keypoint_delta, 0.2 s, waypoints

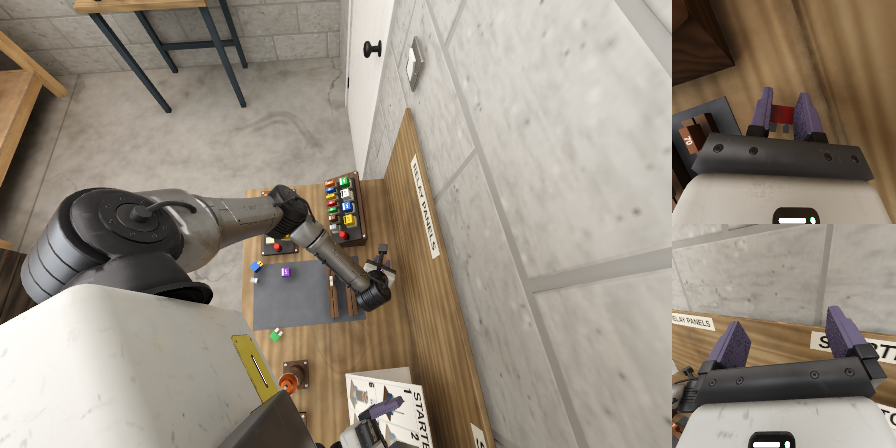R 117 513 -166, 83 -38 42, 38 -17 -91, 94. L 147 860 195, 27 72 64, 92 0 -39, 28. Base. Head 56 69. Camera 906, 0 93 36, 100 0 0

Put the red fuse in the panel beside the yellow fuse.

R500500500 L451470495510500488526500492 B500500500 E499500
